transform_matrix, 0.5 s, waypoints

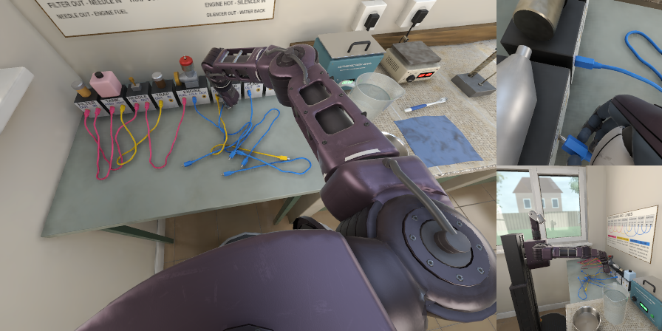R 667 -119 28, 54 33 -77, -37 -73 -57, 7, tips 14 25 91, 15 54 92, 5 37 62, -8 34 55, -18 33 50. Base. Head -19 62. Camera 112 -23 527, 44 -15 -88, -33 -94 0
matrix: 0.756 -0.367 0.542 0.667 -0.593 -0.734 0.330 -0.119 0.277 -0.571 -0.773 0.028; gripper: 0.007; thumb: 0.014 0.025 0.091; index: 0.015 0.054 0.092; middle: 0.005 0.037 0.062; ring: -0.008 0.034 0.055; little: -0.018 0.033 0.050
base: 0.000 0.000 0.000
head: -0.339 1.084

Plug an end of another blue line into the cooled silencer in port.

matrix: 0.756 -0.367 0.542 0.667 -0.593 -0.734 0.330 -0.119 0.277 -0.571 -0.773 0.029; gripper: 0.000; thumb: 0.016 0.035 0.087; index: 0.017 0.043 0.087; middle: 0.006 0.037 0.062; ring: -0.008 0.034 0.054; little: -0.018 0.033 0.049
head: -0.337 1.083
